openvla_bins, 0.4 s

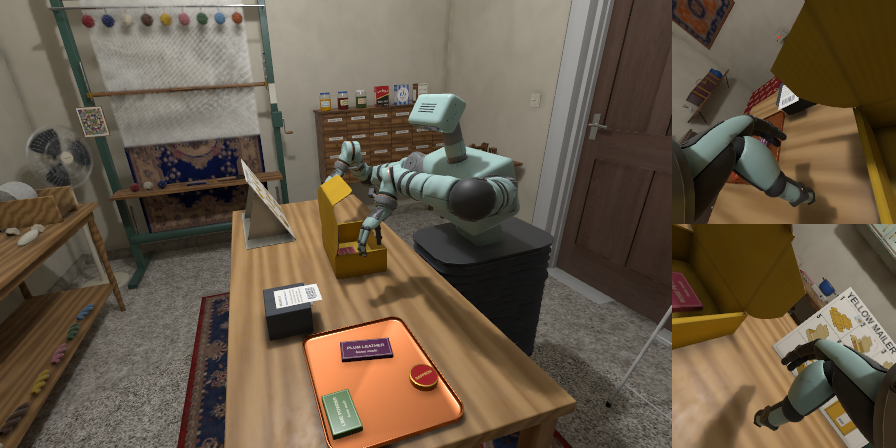R -11 -103 1377, 6 92 38, -89 22 -40, 67, tips 12 0 104, 18 79 105, 4 80 105. L 99 65 963, 3 93 37, 64 -31 70, 70, tips 13 2 104, 18 -80 105, 3 -80 105. Base. Camera 576, -6 -92 -39

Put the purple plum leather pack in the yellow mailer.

128 128 128 128 128 128 214 128 128 128 128 128 128 128 128 128 129 160 62 125 75 105 227 128 129 128 128 127 128 128 127 128 128 128 128
